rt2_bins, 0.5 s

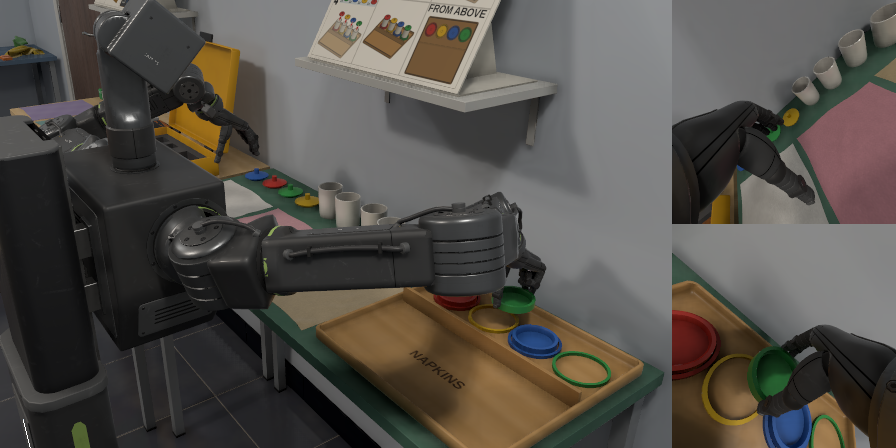R 602 -266 64, 0 0 -100, 100 0 0, 69, tips 13 0 105, 20 83 106, 5 81 105, -9 35 47, -18 35 43. L 415 404 182, 0 0 -100, -100 0 0, 81, tips 13 10 103, 18 -89 104, 3 -90 105, -11 -90 102, -24 -88 86. Base. Camera -224 -891 645, 53 74 -41, 81 -58 0

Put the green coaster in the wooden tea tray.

0 121 58 128 128 128 128 82 128 128 128 128 128 128 128 128 128 128 128 128 128 128 128 128 128 128 128 128 128 0 128 128 128 128 128 128 128 128 128 128 128 128 128 128 128 128 128 128
